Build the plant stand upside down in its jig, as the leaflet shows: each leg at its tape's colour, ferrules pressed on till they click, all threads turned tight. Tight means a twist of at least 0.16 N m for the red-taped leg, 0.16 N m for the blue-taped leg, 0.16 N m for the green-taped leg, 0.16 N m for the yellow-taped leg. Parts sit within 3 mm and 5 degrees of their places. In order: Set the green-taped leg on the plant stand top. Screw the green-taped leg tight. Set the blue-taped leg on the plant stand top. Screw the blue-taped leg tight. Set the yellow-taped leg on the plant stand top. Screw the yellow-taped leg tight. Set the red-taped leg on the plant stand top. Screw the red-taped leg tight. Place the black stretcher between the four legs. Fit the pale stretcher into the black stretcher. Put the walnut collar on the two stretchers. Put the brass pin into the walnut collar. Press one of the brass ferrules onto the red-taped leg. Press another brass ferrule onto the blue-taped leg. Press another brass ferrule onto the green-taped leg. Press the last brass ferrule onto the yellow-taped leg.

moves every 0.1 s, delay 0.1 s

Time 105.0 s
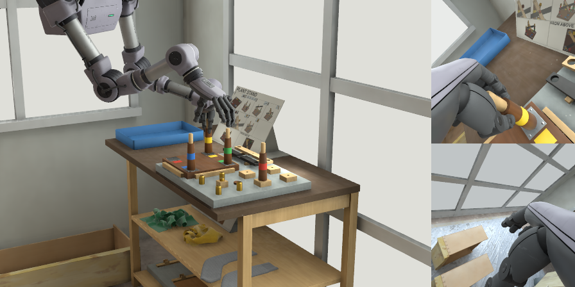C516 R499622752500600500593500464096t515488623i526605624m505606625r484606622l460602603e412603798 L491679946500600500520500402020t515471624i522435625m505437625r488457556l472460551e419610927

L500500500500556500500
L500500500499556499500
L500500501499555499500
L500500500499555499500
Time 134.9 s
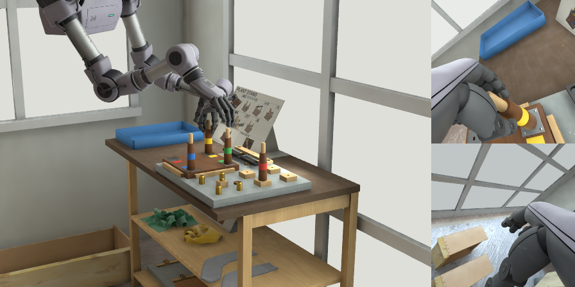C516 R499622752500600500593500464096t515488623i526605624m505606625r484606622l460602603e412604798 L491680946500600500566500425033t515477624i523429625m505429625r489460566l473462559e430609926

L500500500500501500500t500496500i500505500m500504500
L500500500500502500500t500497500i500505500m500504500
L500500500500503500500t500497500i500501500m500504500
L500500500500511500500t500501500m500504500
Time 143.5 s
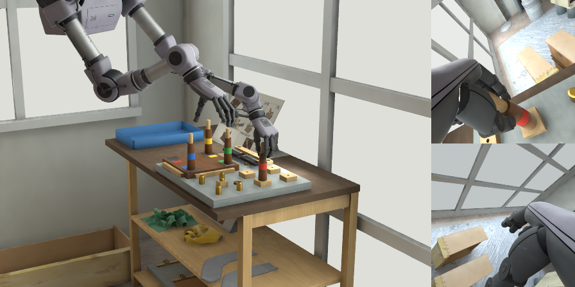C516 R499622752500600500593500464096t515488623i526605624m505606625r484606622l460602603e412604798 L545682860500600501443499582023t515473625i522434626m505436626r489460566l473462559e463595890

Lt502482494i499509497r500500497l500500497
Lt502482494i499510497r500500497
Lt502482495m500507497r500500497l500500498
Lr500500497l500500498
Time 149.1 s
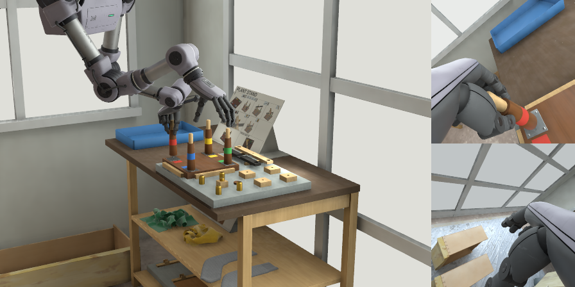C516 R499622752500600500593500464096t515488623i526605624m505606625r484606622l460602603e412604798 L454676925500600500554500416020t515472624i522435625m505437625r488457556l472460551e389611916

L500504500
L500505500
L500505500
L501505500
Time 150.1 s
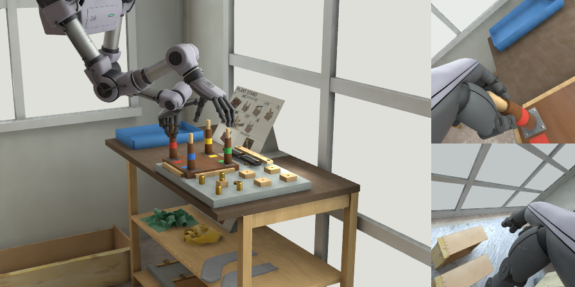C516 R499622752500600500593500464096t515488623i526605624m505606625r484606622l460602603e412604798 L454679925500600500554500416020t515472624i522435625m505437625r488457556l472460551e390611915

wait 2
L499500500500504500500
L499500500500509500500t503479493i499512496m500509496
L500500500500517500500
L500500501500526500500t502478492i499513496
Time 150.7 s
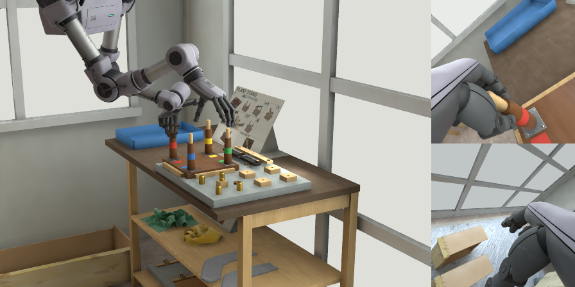C516 R499622752500600500593500464096t515488623i526605624m505606625r484606622l460602603e412604798 L454679925500600500547500412020t516472624i522435625m505438625r488457556l472460551e388611914

L500500501500539500500
L500500501500550499500
L500500501500555499500
L500500501500557499500
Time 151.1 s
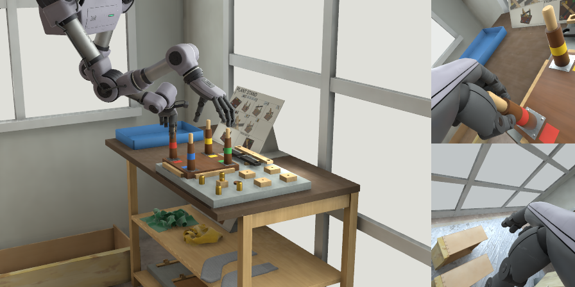C516 R499622752500600500593500464096t515488623i526605624m505606625r484606622l460602603e412604798 L454679926500600500488499401020t516472624i522435625m505438625r488457556l472460551e376607914

L501500501500556499500
L501500500500556499500
L501500500499555499500
L501500500499556499500
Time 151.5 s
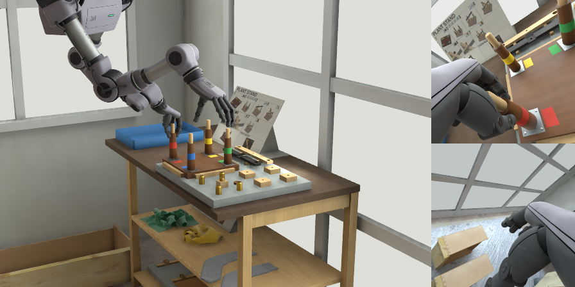C516 R499623752500600500593500464096t515488623i526605624m505606625r484606622l460602603e412604798 L454679926499600501420500441020t516471624i522435625m505438625r488457556l472460551e363597926

L500500500499552500500
L500500500499547500500
L501500500499543500500
L501500500499539500500t501479493
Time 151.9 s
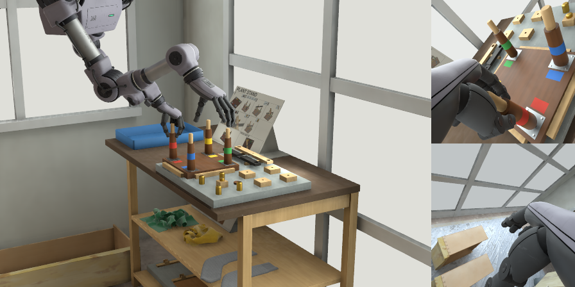C516 R499622752500600500593500464096t515488623i526605624m505606625r484606622l460602603e412603798 L454679926500600501400500510020t516471623i522435625m505438625r488457556l472460551e364587945

L501500500499538500500
L500500500499538500500
L500500500500540500500
L500500500500541501500
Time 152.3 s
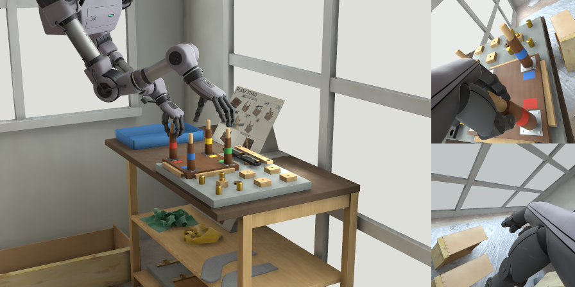C516 R499622752500600500593500464096t515488623i526605624m505606625r484606622l460602603e412603798 L454679926501600500421500561020t515471623i522435625m505438625r488457556l472460551e374581959

L500500500500543502500
L500500499500547501500
L500500499499552501500
L500500499499555502500
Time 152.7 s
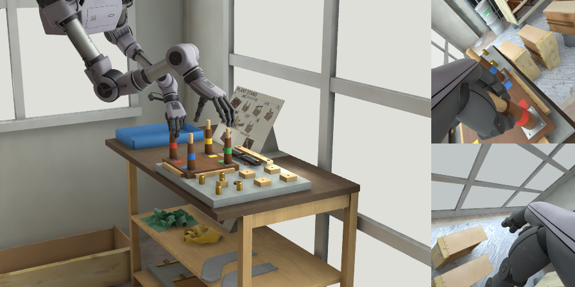C516 R499622752500600500593500464096t515488623i526605624m505606625r484606622l460602603e412603798 L454679926501600501465499594020t515471623i522435625m505438625r488457556l472460551e392576972

L500500499500556502500
L500500499500556501500
L500500500500555501500
L500500500501555501500
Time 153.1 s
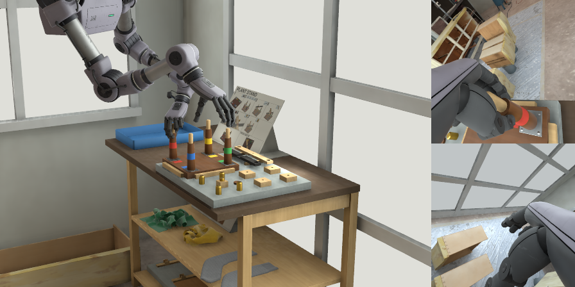C516 R499622752500600500593500464096t515488623i526605624m505606625r484606622l460602603e412604798 L454679926501600500552500585020t515471624i522435625m505438625r488457556l472460551e404586966

L500500500501557501500
L500500500502557501500
L500500499502544501500
L499500499502522501500
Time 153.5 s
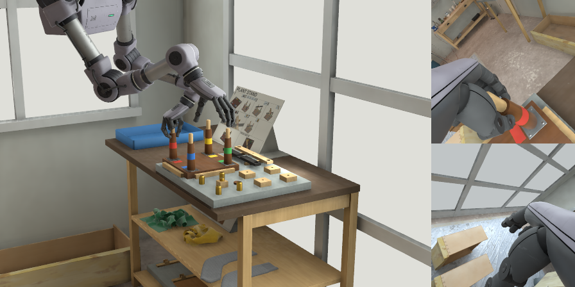C516 R499622752500600500593500464096t515488623i526605624m505606625r484606622l460602603e412604798 L454679925501600499598499521020t515471624i522435625m505438625r488457556l472460551e406602947

hold
L500500500501501501500
hold
hold
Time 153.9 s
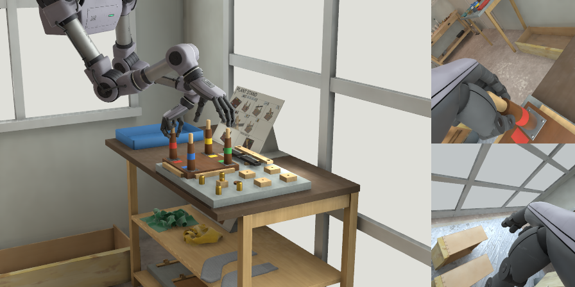C516 R499622752500600500593500464096t515488623i526605624m505606625r484606622l460602603e412604798 L454679925500600499599500511020t515471624i522435625m505438625r488457556l472460551e406606940

L499500500501498500500t501489497i500506498m500504498
L499500500501495500500t500501500i500501500m500501500
L500500500500485500500i500499500m500499500
L500500501500473499500
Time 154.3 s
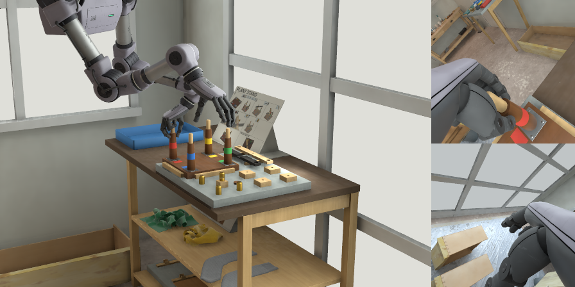C516 R499622752500600500593500464096t515488623i526605624m505606625r484606622l460602603e412604798 L454679925500600500599500516023t515474624i522435625m505437625r488457556l472460551e406605940

L500499502500459499500t500499500i500499500m500498500
L500499501499449500500t501500500i500499500
L500499501499444500500t501504500i500495500m500495500
L500499500499442500500t501505500m500492500r500502505l500501504
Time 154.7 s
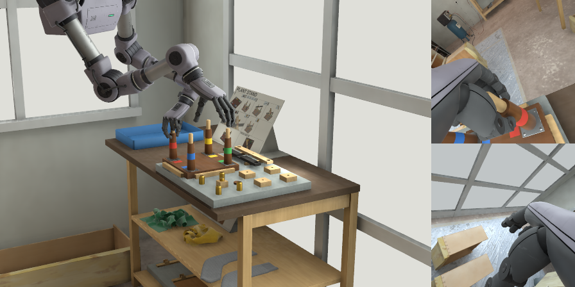C516 R499622752500600500593500464096t515488623i526605624m505606625r484606622l460602603e412604798 L454679926500600501571499571026t515474624i522433625m505435625r488457556l472460551e406595956

L499499500499442500500t500503500r500503506l501503505
L500499500499444499500m500498500r500502507l501502506
L500500500499445499500r500501505l500501505
L499500501499446499500r500500504
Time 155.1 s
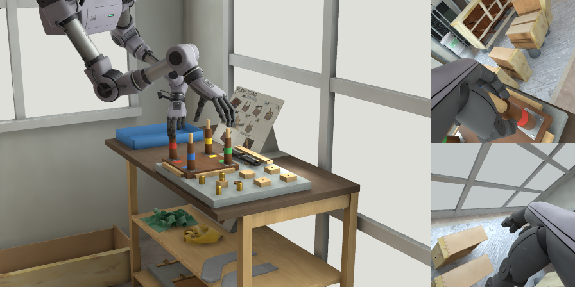C516 R499622752500600500593500464096t515488623i526605624m505606625r484606622l460602603e412604798 L454679926499600501496499600035t515478624i523429625m505428625r489460563l473463557e400579971

L499500500500449499500l500500502
L500500499500454498500
L500500499500458498500
L499500500500460498500
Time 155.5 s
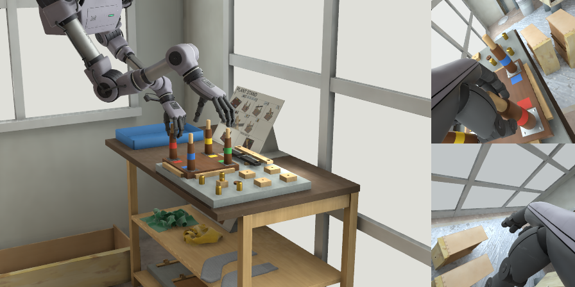C516 R499622752500600500593500464096t515488623i526605624m505606625r484606622l460602603e412604798 L454679926499600501437499578034t515478624i523429625m505429625r489460566l473463559e384578968

L500499499500461498500
L500500498501461499500
L500500498501461499500
L500500499501461499500
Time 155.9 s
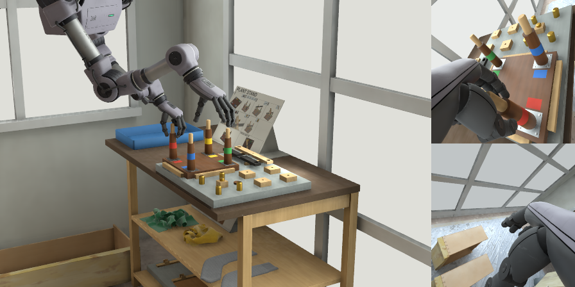C516 R499622752500600500593500464096t515488623i526605624m505606625r484606622l460602603e412604798 L454679926499600500405499531034t515478624i523429625m505429625r489460566l473463559e368584953

L500500499500459499500
L501501500501451499500
L501501500501446499500
L501500499501443499500
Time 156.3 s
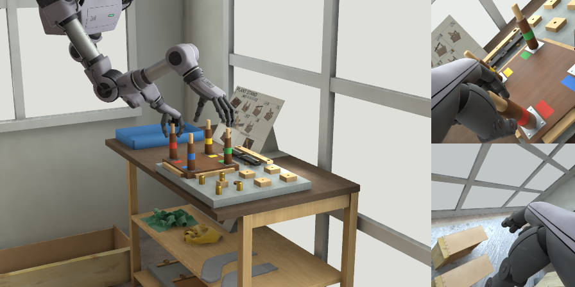C516 R499623752500600500593500464096t515488623i526605624m505606625r484606622l460602603e412604798 L454679926499600500409499459034t515478624i523429625m505429625r489460566l473463559e362591937

L500500500501444500500
L500500500501443501500
L500500499501444501500
L501500499501444501500
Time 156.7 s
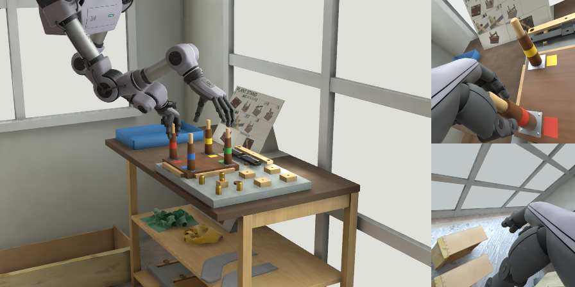C516 R499622752500600500593500464096t515488623i526605624m505606625r484606622l460602603e412604798 L454679926501600499468500405034t515478624i523429625m505429625r489460566l473463559e368602919

L500500500501443501500
L501499500500443501500
L500499500500452501500
L501499500501474502500
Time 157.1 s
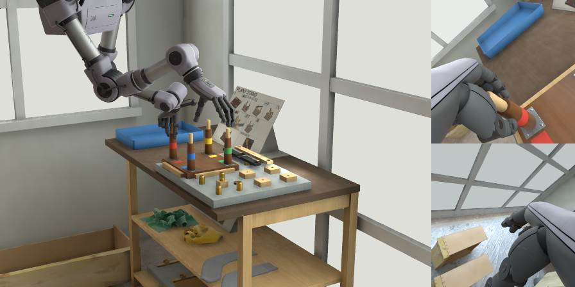C516 R499622752500600500593500464096t515488623i526605624m505606625r484606622l460602603e412604798 L454679926502600500548499412034t515478624i523429625m505429625r489460566l473463559e385610914

hold
hold
hold
Lt500498500i500503500m500502500
Lt500495500i500505500m500506500
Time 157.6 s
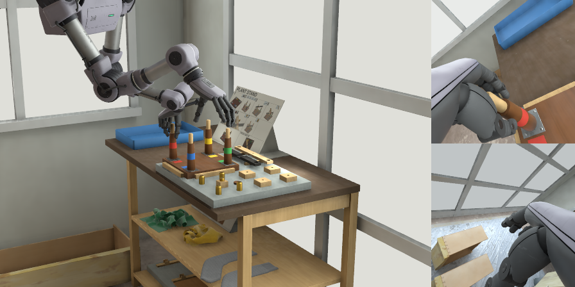C516 R499622752500600500593500464096t515488623i526605624m505606625r484606622l460602603e412604798 L454679926500600501560501420034t515478624i523429625m505429625r489460566l473463559e391611915

L500500500499501500500t500492500i500505500m500505500
Lt500492501i500505500m500505500
L499500500500501500500t500502500i500505500m500505500
L499500500500503500500t500497499i500503499m500502499
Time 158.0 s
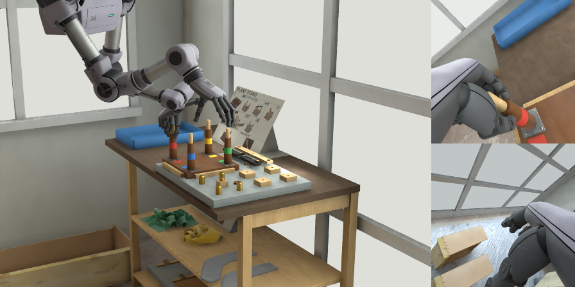C516 R499622752500600500593500464096t515488623i526605624m505606625r484606622l460602603e412604798 L454679926500600500559500419024t515473625i522434626m505434625r489460566l473463559e391611916

L500501500500512500500t501487496i500506498m500504498r500500498l500500498
L500501500500522500500t502477493i499509497m500507497r500500497
L499500500500535500500t502477492i499511496m500509496r500500497l500500497
L499500500500547499500t501477492i499513496m500510496r500500497
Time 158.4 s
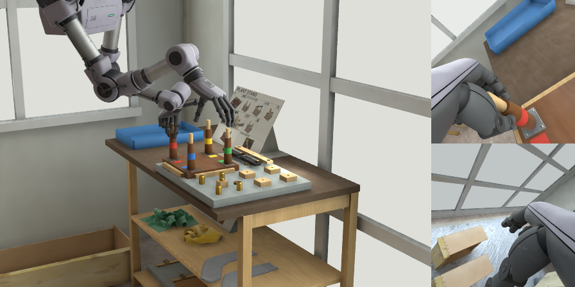C516 R499622752500600500593500464096t515488623i526605624m505606625r484606622l460602603e412604798 L454679926500600500545500411021t516471624i522435625m505436625r489460564l473462558e388611914

L499500501500552499500r500500497l500500498
L500500501500552499500r500500497l500500498
L500500501500553499500r500499497l500500498
L499500501500554499500
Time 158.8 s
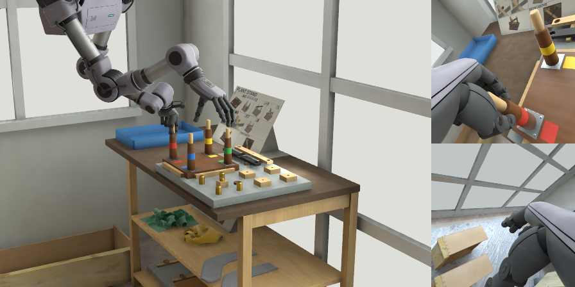C516 R499622752500600500593500464096t515488623i526605624m505606625r484606622l460602603e412603798 L454679925500600500485500401020t515471624i522436625m505437624r489460561l473462555e372604916

L499500501500553499500t502477492r500499498l500499498
L500500501500553499500
L500500501499553500500r500499498l500499498
L500500501499552500500
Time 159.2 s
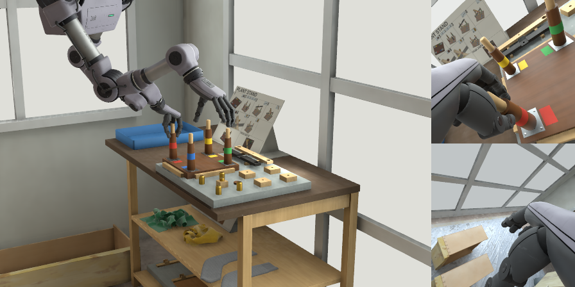C516 R499622752500600500593500464096t515488623i526605624m505606625r484606622l460602603e412603798 L454679925500600500414500448020t515471624i522436625m505437624r488459558l473462553e362594930

L500500500499546499500
L500500501499542499500r500499499l500499499
L500500501499539500500
L500500501500537500500
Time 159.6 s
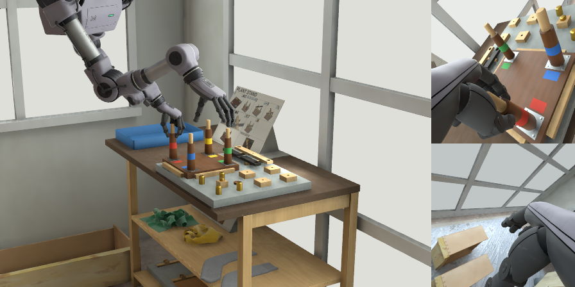C516 R499622752500600500593500464096t515488623i526605624m505606625r484606622l460602603e412603798 L454679926500600500401500515020t515471624i522436625m505436625r488458556l473461551e365586948

L500500501500536500500
L501500501500537501500
L501500500500539501500
L500500500499540501500
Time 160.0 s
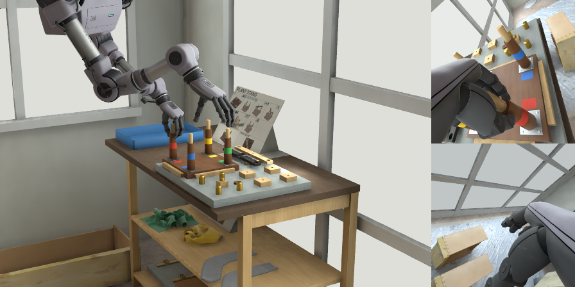C516 R499622752500600500593500464096t515488623i526605624m505606625r484606622l460602603e412603798 L454679926500600500423500564020t516471624i522435625m505436625r488457555l472460551e376580962

L500500500499544501500
L500500500499549501500
L500500500499553501500
L500500500500554502500
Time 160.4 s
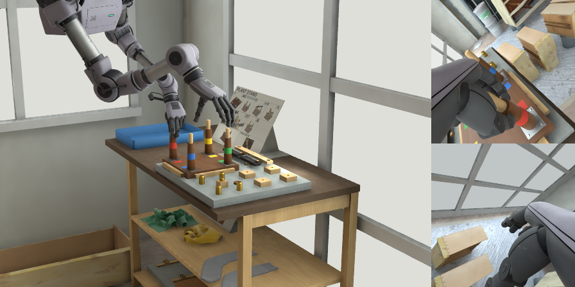C516 R499622752500600500593500464096t515488623i526605624m505606625r484606622l460602603e412603798 L454679926501600500477500597020t515471624i522435625m505436625r488457555l472460551e395576972

L500500499500554502500
L500500499500553501500
L500500499500553501500
L500500499501554501500
